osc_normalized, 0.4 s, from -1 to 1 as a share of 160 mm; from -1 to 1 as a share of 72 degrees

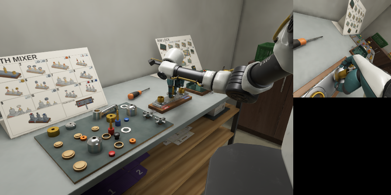R 392 -701 58, 0 0 -100, 5 -100 0, 45, tips 16 15 124, 24 75 125, 6 75 125, -10 42 56, -22 42 51. Base. Camera 165 221 434, 34 -85 -39, -93 -37 2

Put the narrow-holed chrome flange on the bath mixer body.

[-0.003, 0.004, -0.054, 0.000, 0.000, 0.000, 0.37, -0.003, -0.042, 0.009, 0.004, 0.020, 0.003, 0.001, 0.026, 0.009, 0.003, 0.007, -0.005, 0.000, 0.000, 0.000, 0.000, 0.000, 0.000]
